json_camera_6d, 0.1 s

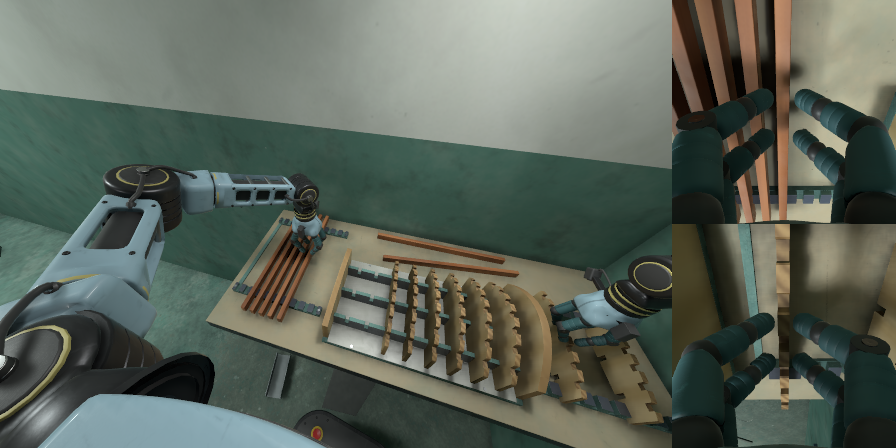R 520 239 499, -1 72 70, 96 21 -20, 13, tips 19 -15 131, 19 14 131, -19 15 131, -19 -15 131. L -84 71 724, 1 71 70, 96 20 -21, 15, tips 19 15 131, 19 -16 131, -19 -16 131, -19 16 131. Base. Camera 619, 0 -71 -70
{"right": {"position": [0.520, 0.239, 0.499], "rotation": [0.288, -0.668, 0.687, 0.958, 0.205, -0.202], "gripper": 0.013, "thumb": [0.019, -0.015, 0.131], "index": [0.019, 0.014, 0.131], "middle": [-0.019, 0.015, 0.131], "ring": [-0.019, -0.015, 0.131]}, "left": {"position": [-0.084, 0.071, 0.724], "rotation": [0.291, -0.672, 0.681, 0.957, 0.200, -0.212], "gripper": 0.015, "thumb": [0.019, 0.015, 0.131], "index": [0.019, -0.016, 0.131], "middle": [-0.019, -0.016, 0.131], "ring": [-0.019, 0.016, 0.131]}, "base": [0.000, 0.000, 0.000]}

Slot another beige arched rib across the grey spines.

{"right": {"position": [0.520, 0.247, 0.507], "rotation": [0.287, -0.670, 0.685, 0.958, 0.205, -0.201], "gripper": 0.004, "thumb": [0.019, -0.010, 0.131], "index": [0.019, 0.011, 0.131], "middle": [-0.019, 0.011, 0.131], "ring": [-0.019, -0.011, 0.131]}, "left": {"position": [-0.084, 0.071, 0.724], "rotation": [0.291, -0.672, 0.681, 0.957, 0.199, -0.212], "gripper": 0.015, "thumb": [0.019, 0.016, 0.131], "index": [0.019, -0.016, 0.131], "middle": [-0.019, -0.016, 0.131], "ring": [-0.019, 0.016, 0.131]}, "base": [0.000, 0.000, 0.000]}
